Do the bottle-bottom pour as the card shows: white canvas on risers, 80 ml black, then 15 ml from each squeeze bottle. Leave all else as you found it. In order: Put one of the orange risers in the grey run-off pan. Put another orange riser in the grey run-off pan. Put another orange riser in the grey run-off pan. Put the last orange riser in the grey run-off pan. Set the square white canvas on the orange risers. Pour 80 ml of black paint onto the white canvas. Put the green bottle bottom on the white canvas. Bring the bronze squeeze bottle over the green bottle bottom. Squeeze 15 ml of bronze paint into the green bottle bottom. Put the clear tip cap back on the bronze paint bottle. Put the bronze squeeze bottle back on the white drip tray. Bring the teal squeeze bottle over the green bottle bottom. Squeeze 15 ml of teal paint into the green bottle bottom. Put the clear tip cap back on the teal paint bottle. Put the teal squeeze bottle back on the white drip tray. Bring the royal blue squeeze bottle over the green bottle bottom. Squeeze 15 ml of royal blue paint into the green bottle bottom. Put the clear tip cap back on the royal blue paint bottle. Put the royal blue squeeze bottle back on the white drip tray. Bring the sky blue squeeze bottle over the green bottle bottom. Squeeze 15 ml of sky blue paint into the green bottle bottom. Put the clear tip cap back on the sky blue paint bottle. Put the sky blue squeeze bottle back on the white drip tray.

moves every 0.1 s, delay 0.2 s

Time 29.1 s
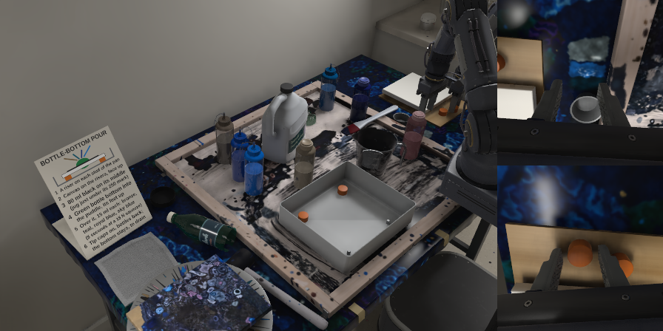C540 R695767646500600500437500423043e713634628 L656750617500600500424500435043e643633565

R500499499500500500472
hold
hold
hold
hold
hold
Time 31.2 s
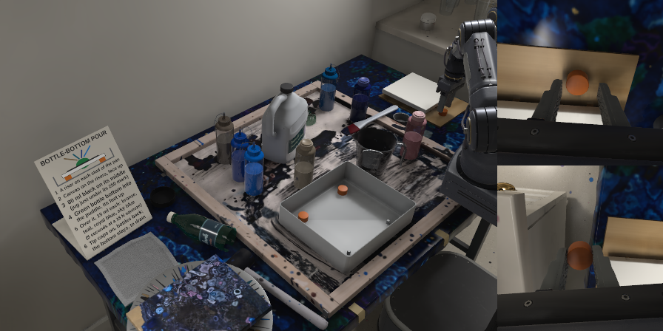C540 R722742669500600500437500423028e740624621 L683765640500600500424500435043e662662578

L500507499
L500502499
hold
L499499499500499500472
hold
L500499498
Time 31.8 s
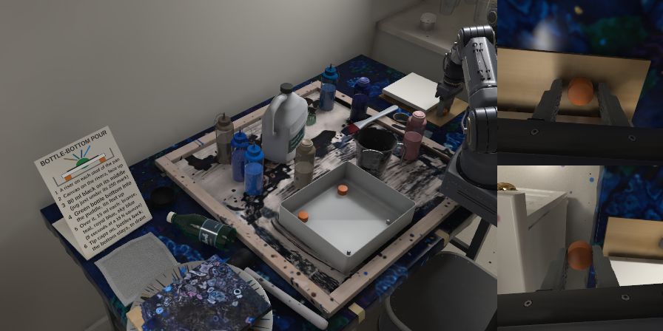C540 R722742669500600500437500423028e740624621 L683767640500600500424500435043e662665578

hold
hold
hold
R499498498 L500496499
R495492494 L499484499
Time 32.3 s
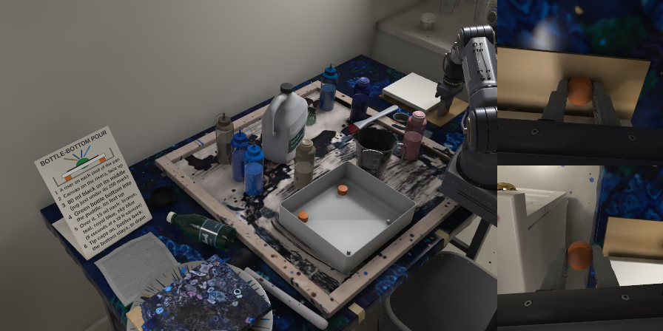C540 R722742669500600500437500423028e740624621 L683767640500600500425500434028e662664578

R490485488500501500500 L498471496
R480482477500503500500 L490464489500501500500
R472482467500504500500 L481463480500502500500
R468483463500504500500 L472467473500502500500
R467483463500504500500 L468470467500502500500
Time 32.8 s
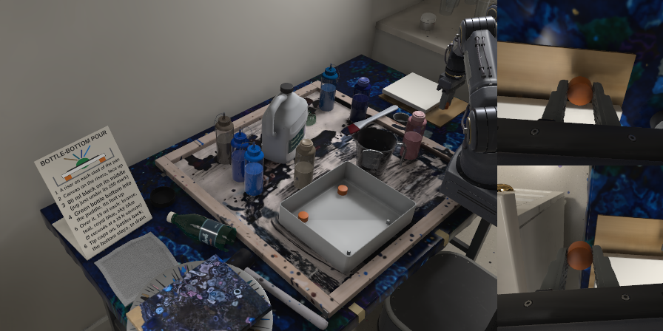C540 R714736661500600500434500425028e737618614 L679754636500600500424500436028e658650574

R468484465500503500500 L467472466500503500500
R467483463500503500500 L465471465500503500500
R468484464500504500500 L466473466499503500500e472468474
R468484464500504500500 L467472466e472470472
R468484463499504500500 L466472466499502501500
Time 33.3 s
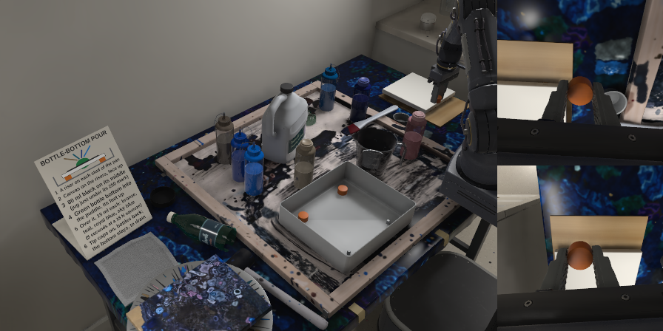C540 R696727642500600501429501430028e733610604 L661738619500600501420501439028e644628561

R468483463499504501500 L466472466499503501500
R468485463500504501500 L466473466500503500500
R466486462500504500500 L465473465500503500500
R467489462500504500500 L465477464499503500500
R466492462500504500500 L465481464499502500500
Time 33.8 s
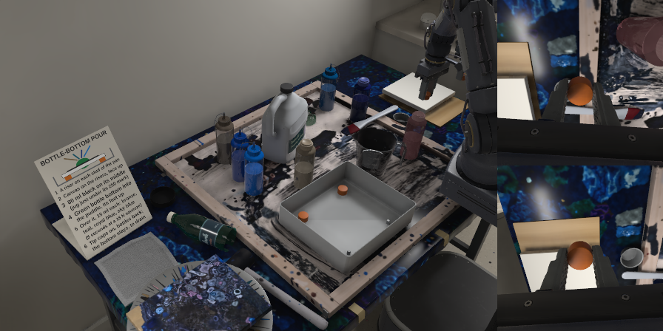C540 R679719622500600500424500435028e729606597 L643723601500600501417501444028e631613542

R466496462499504500500 L464487463500502500500
R465499460499504500500 L462492462500503501500
R465501461500504501500 L463498463499503501500
R465502461500504501500 L464501464499503500500
R466503461500505500500 L464503464500503500500
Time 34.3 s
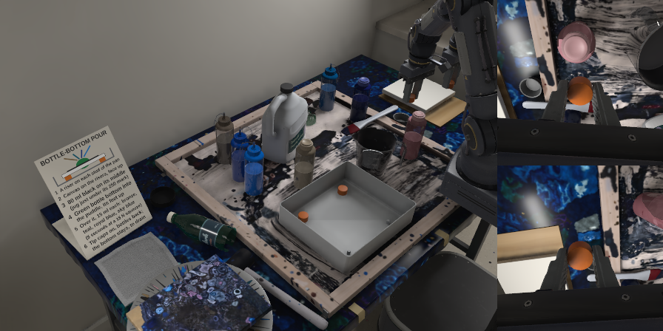C540 R662717603500600500420500441028e716605594 L624717583500600501415500448028e622606522

R465503461500505500500 L463503463500503500500
R466503461500504501500 L463503463500503500500
R465503460500504501500e467508489 L463504463500503501500
R465504460499504501500e466510487 L464504463500503501500
R466504462499504500500e466510483 L464503463499502500500
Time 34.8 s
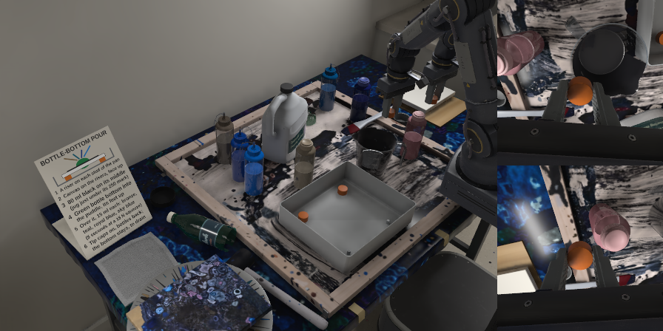C540 R640719580500600500414500448028e698608588 L602720561500600501412500453028e616605507

R466503461500504500500e467511479 L463503463499502500500
R466503461500504501500 L463503463500503501500
R466503461500504501500 L465503464500503501500
R467503462500504501500 L465503464499503500500
R466503462500504501500 L464503464499503500500
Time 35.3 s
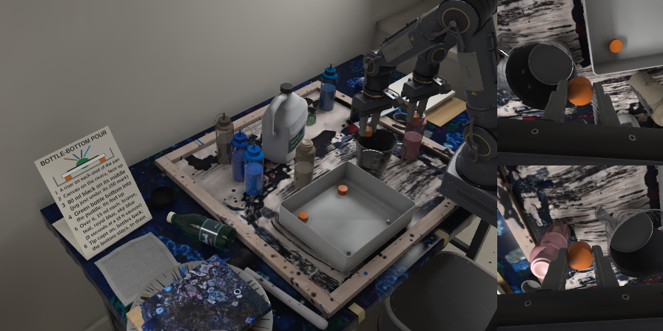C540 R623721561500600500411500455028e680614576 L584722543500600501410500457028e613606497

R465503461499505500500 L464503463500503501500
R466503461500504500500 L464503463500503501500
R469503463500504501500 L466503466500503501500
R481502477 L480502479
L494500493
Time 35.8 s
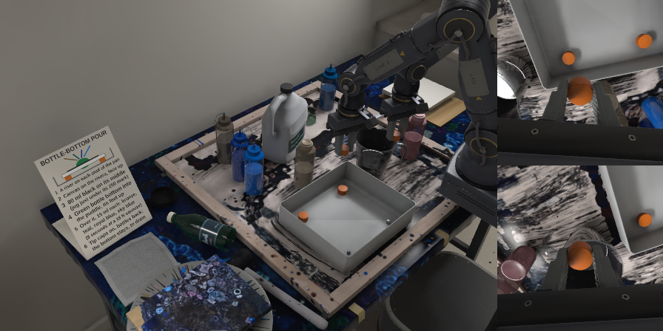C540 R602724538500600500407500463028e666625561 L562724522500600500407500463028e608609493

hold
hold
L502499500
hold
L502499501
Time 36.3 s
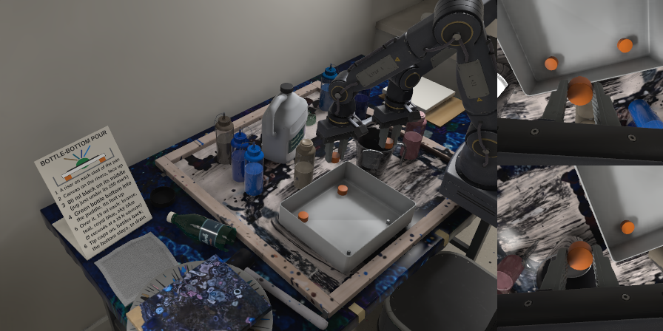C540 R601724537500600500407500463028e665626560 L560724520499600500407500463028e607609493

L503499501
hold
hold
hold
B500500504
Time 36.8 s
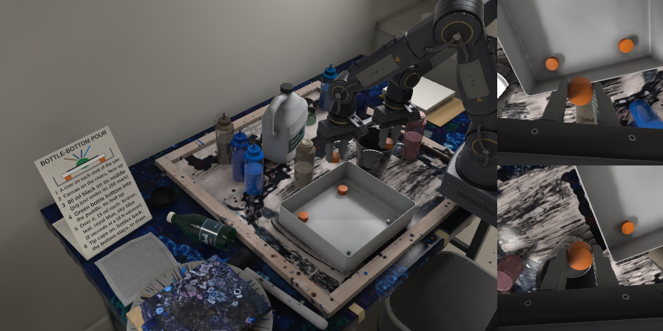C540 R600724536500600500407500463028e665626560 L560724521499600500407500463028e608609493

B499501517
B497502534
B496502549
B495502560
B495502565
B495503564
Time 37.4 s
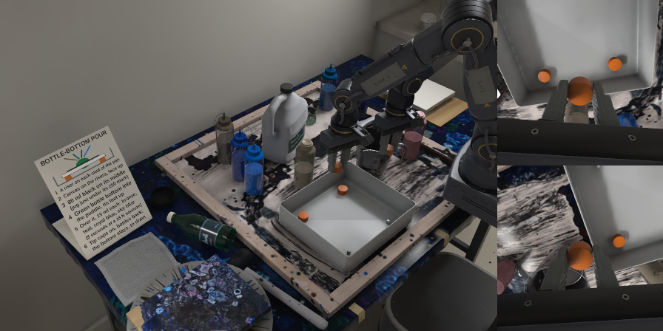C540 R599724524500600500412500453028e659626553 L561724503500600500412500453028e612609478

B496503556
L501499501 B497502544
B498501527
hold
hold
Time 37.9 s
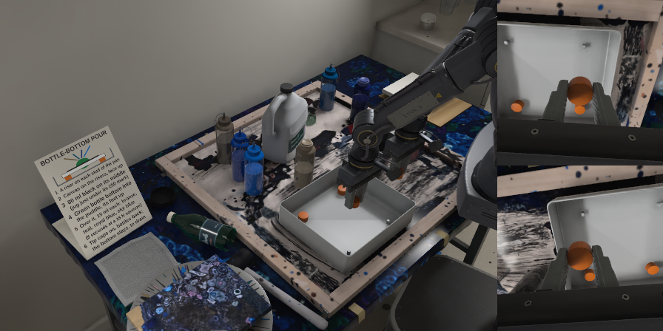C540 R600724500500600500424500435028e654626543 L567724472499600500424500435028e621609461

hold
hold
hold
R502519499 L501519499
R502539499 L501539498
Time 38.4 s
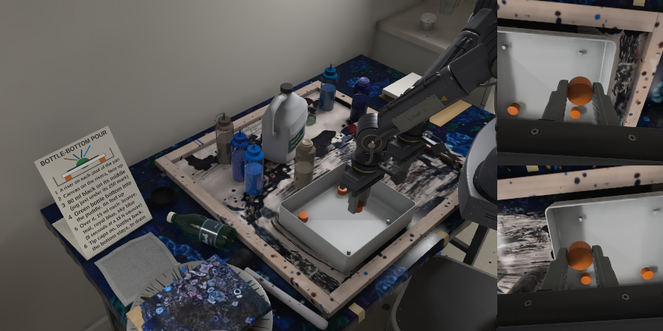C540 R600724500500600500424500435028e654626543 L568724472500600500424500435028e621609461

R501549499 L501548498
R501544499 L502543498
R502527500 L502525499
L502507499
hold
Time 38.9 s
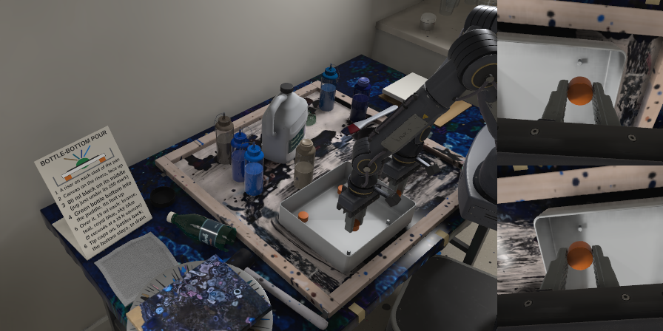C540 R601744499500600500424500435028e647636538 L568744471500600500424500435028e607618464

hold
R501499500 L500499501
hold
R501507500 L501507501
R500521500 L501521501
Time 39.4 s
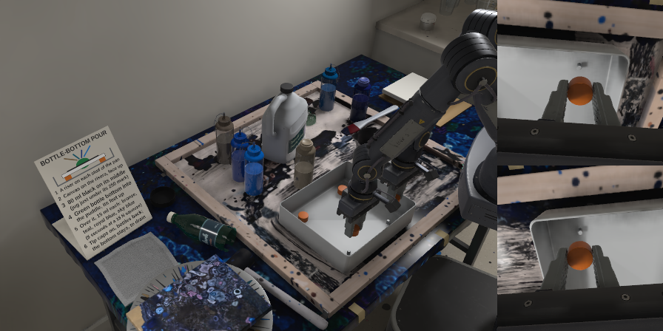C540 R601745499500600500424500435028e647636538 L568745471500600500424500435028e607618464

R500531501 L501530500
R500533501 L501532500
R500527500 L502527501
R501520500 L502519501
R502514500 L501513500
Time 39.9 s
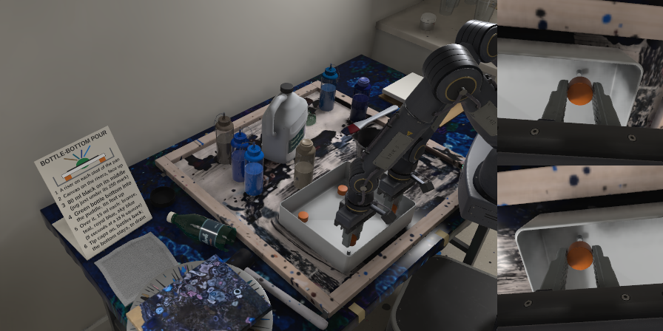C540 R600759499500600500424500435028e643645535 L568759471500600500424500435028e597628466

R502509500 L501509500
R501507500 L501507501
R501506501 L501506501
R501506501 L501506500
R501507500 L501507500
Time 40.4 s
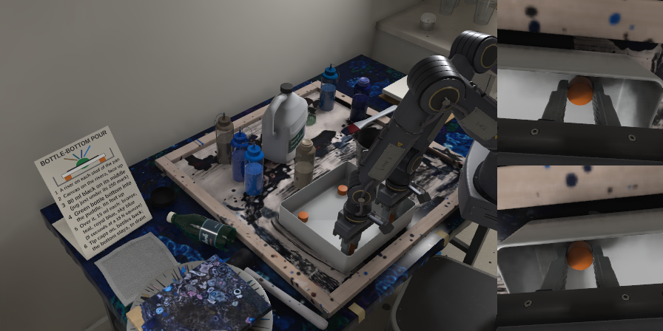C540 R600765499500600500424500435028e642649534 L568765471500600500424500435028e593632466

R501505500 L501505500
hold
hold
R501502500500499500515 L501501500500500500515
hold
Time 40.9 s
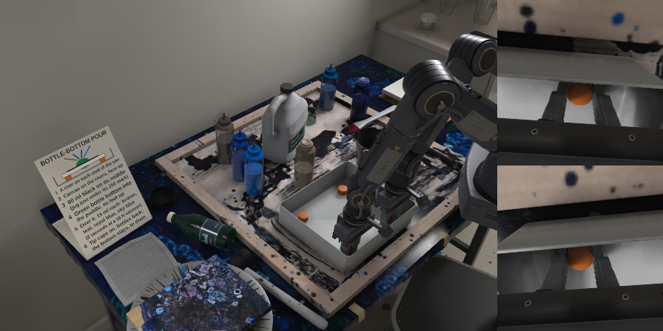C540 R600767499500600500424500435028e641650534 L568767471500600500424500435028e592634466

hold
hold
hold
hold
R501495500 L501494501
